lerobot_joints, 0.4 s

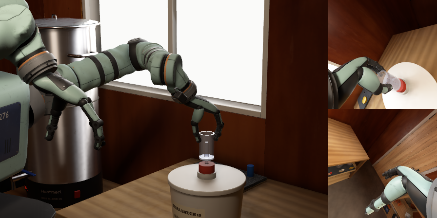R joints 113 72 -61 127 -129 116 -137, 415 -138 385, 0 0 -100, 100 0 0, 81, tips 13 -10 103, 18 89 104, 3 90 105. L joints 91 86 -70 121 106 -117 140, 491 328 262, 1 0 -100, -70 -71 -1, 31, tips 12 -18 104, 18 -61 105, 4 -62 105. Torso joints 220. Base. Camera 889 -842 638, -39 89 -24, 92 40 -2
{"right_j1.pos": 113.3, "right_j2.pos": 72.5, "right_j3.pos": -60.7, "right_j4.pos": 127.3, "right_j5.pos": -129.1, "right_j6.pos": 115.7, "right_j7.pos": -137.4, "right_grip.pos": 100, "right_thumb_x.pos": 12.6, "right_thumb_y.pos": -10.3, "right_thumb_z.pos": 103.3, "right_index_x.pos": 17.8, "right_index_y.pos": 89.0, "right_index_z.pos": 104.3, "right_middle_x.pos": 3.4, "right_middle_y.pos": 89.6, "right_middle_z.pos": 105.3, "left_j1.pos": 90.6, "left_j2.pos": 85.9, "left_j3.pos": -69.5, "left_j4.pos": 121.2, "left_j5.pos": 106.4, "left_j6.pos": -117.3, "left_j7.pos": 139.6, "left_grip.pos": 38, "left_thumb_x.pos": 12.4, "left_thumb_y.pos": -17.8, "left_thumb_z.pos": 104.2, "left_index_x.pos": 18.1, "left_index_y.pos": -60.9, "left_index_z.pos": 105.1, "left_middle_x.pos": 3.6, "left_middle_y.pos": -61.9, "left_middle_z.pos": 104.8, "t1.pos": 220.4, "forward.pos": 0.0, "left.pos": 0.0, "turn_left.pos": 0.0}

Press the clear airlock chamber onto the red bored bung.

{"right_j1.pos": 113.3, "right_j2.pos": 72.5, "right_j3.pos": -60.7, "right_j4.pos": 127.3, "right_j5.pos": -129.1, "right_j6.pos": 115.7, "right_j7.pos": -137.4, "right_grip.pos": 100, "right_thumb_x.pos": 12.6, "right_thumb_y.pos": -10.3, "right_thumb_z.pos": 103.3, "right_index_x.pos": 17.8, "right_index_y.pos": 89.0, "right_index_z.pos": 104.3, "right_middle_x.pos": 3.4, "right_middle_y.pos": 89.6, "right_middle_z.pos": 105.3, "left_j1.pos": 90.4, "left_j2.pos": 85.8, "left_j3.pos": -69.6, "left_j4.pos": 121.4, "left_j5.pos": 106.1, "left_j6.pos": -117.1, "left_j7.pos": 139.8, "left_grip.pos": 20, "left_thumb_x.pos": 15.4, "left_thumb_y.pos": -35.8, "left_thumb_z.pos": 99.2, "left_index_x.pos": 17.5, "left_index_y.pos": -49.7, "left_index_z.pos": 102.7, "left_middle_x.pos": 3.9, "left_middle_y.pos": -55.9, "left_middle_z.pos": 102.9, "t1.pos": 220.4, "forward.pos": 0.0, "left.pos": 0.0, "turn_left.pos": 0.0}
